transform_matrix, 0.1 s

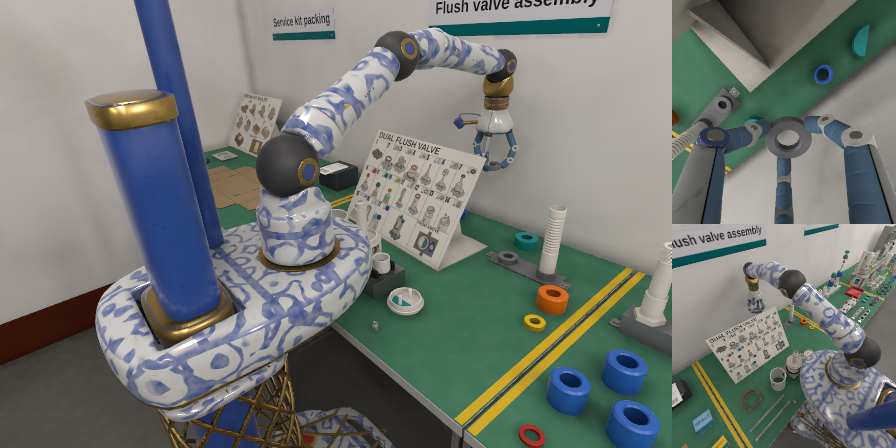R 680 3 208, -1 1 -100, 96 29 0, 46, tips 0 -25 146, 28 17 146, -30 17 146. Base. Camera -270 -606 593, 51 73 -45, 79 -60 -8
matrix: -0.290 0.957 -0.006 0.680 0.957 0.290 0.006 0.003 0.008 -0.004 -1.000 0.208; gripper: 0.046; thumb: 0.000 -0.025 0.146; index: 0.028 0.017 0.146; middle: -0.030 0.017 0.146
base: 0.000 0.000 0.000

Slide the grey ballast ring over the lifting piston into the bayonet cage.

matrix: -0.306 0.952 -0.017 0.652 0.952 0.306 -0.001 0.005 0.004 -0.016 -1.000 0.268; gripper: 0.032; thumb: 0.000 -0.006 0.137; index: 0.001 0.001 0.133; middle: -0.002 0.003 0.134
